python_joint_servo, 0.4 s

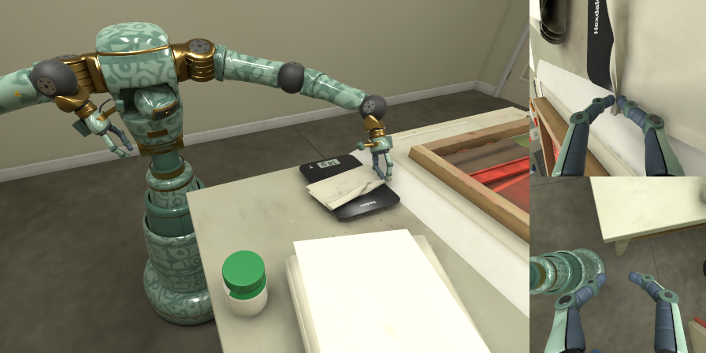R joints 100 50 -77 123 101 -75 83, 355 -53 1009, 12 44 -89, 99 -16 5, 22, tips 0 -17 97, 0 16 96. L joints 71 66 -65 44 109 -52 -33, 503 510 884, 65 -11 -75, -76 -7 -64, 0, tips 0 4 97, 0 -7 98. Torso joints 323. Camera 949 43 1332, -75 26 -60, 35 94 -2
right.servo_j([1.739, 0.870, -1.338, 2.147, 1.761, -1.307, 1.448])
right.gripper.move(0.022)
right.move_thumb(0.000, -0.017, 0.097)
right.move_index(0.000, 0.016, 0.096)
left.servo_j([1.246, 1.154, -1.128, 0.776, 1.894, -0.908, -0.569])
left.gripper.move(0.000)
left.move_thumb(0.000, 0.004, 0.097)
left.move_index(0.000, -0.007, 0.098)
torso.move(0.323)

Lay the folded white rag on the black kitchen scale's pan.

right.servo_j([1.758, 1.044, -1.281, 2.223, 1.896, -1.397, 1.394])
left.servo_j([1.248, 1.153, -1.129, 0.777, 1.892, -0.910, -0.565])
left.move_thumb(0.000, -0.004, 0.093)
left.move_index(0.000, 0.006, 0.091)
